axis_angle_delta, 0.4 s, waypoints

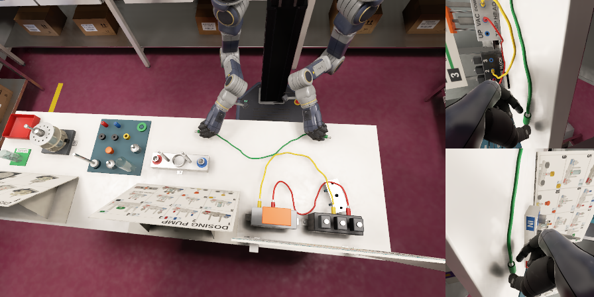R 432 -327 880, 6 -77 -63, 100 8 0, 12, tips 15 28 124, 15 66 125, 7 43 74, -10 40 66, -21 40 59. L 428 161 879, 23 74 -63, -96 29 0, 11, tips 15 -28 125, 15 -66 125, 6 -43 74, -10 -40 66, -22 -39 60. Base. Camera 826 -109 1810, -32 -13 -94, -9 99 -10

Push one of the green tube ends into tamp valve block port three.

right position: 0.0 0.1 -1.0; rotation: 0.98 -0.09 0.16 0.1; gripper: 1.2; thumb: 0.1 0.0 0.0; index: 0.0 0.0 0.0; middle: 0.0 0.0 0.0; ring: 0.0 0.0 0.0; little: 0.0 0.0 0.0
left position: 0.0 0.0 -1.0; rotation: -0.71 -0.01 -0.70 0.1; gripper: 1.2; thumb: 0.0 0.0 0.0; index: 0.0 0.0 0.0; middle: 0.0 0.0 0.0; ring: 0.0 0.0 0.0; little: 0.0 0.0 0.0
base: 0.0 0.0 0.0
